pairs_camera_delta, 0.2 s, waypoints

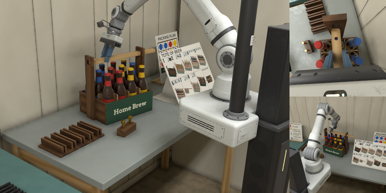R -191 -180 1724, -34 94 5, -67 -28 69, 23. Base. Camera 733, 2 -94 -35

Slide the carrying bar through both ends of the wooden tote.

position x=-5 y=+2 z=-5 rotation rx=+0.0 ry=+0.1 rz=-0.1 grip=-23 | base forward=+0 left=+0 turn_left=+0.0
